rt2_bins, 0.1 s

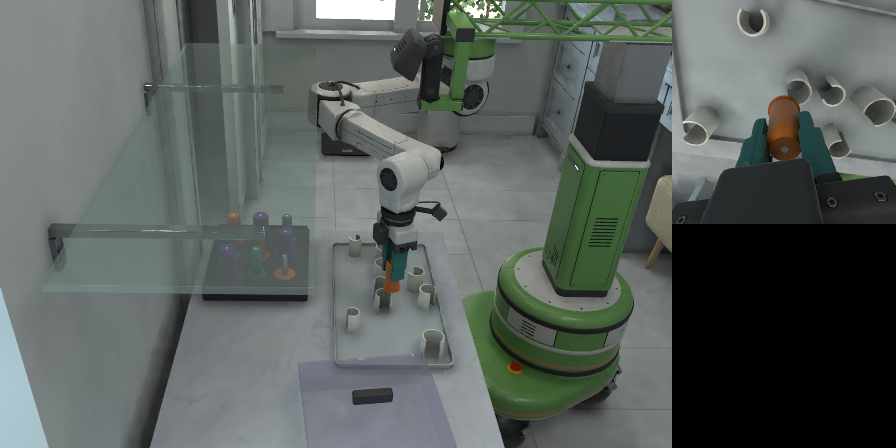R 525 481 128, -1 1 -100, 36 -93 -1, 30. Base. Camera 678 1599 929, -2 -85 -53, -100 1 3

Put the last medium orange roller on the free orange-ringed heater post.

0 145 121 132 128 128 128 254 128 128 128
